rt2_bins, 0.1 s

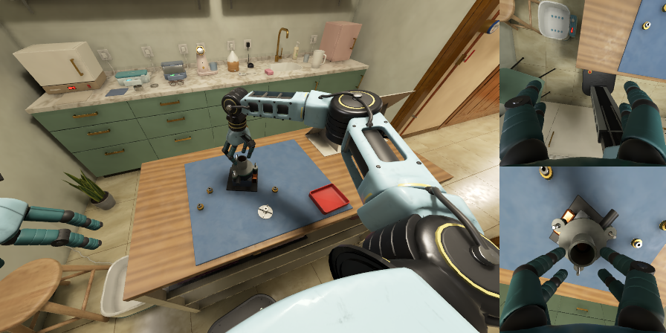R 566 -230 135, 0 0 -100, -14 99 0, 47, tips 19 -32 131, 19 32 131, -19 31 131, -19 -32 131. L 352 213 296, 0 0 -100, 0 -100 0, 112, tips 19 66 131, 19 -66 131, -19 -66 131, -19 66 131. Base. Head -28 47. Camera 125 -38 585, 60 -33 -73, -47 -88 0

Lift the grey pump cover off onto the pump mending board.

0 128 128 127 128 128 128 148 128 128 128 128 128 128 128 128 128 128 128 128 128 128 128 128 128 128 0 128 128 128 128 128 128 128 128 128 128 128 128 128 128 128 128 128
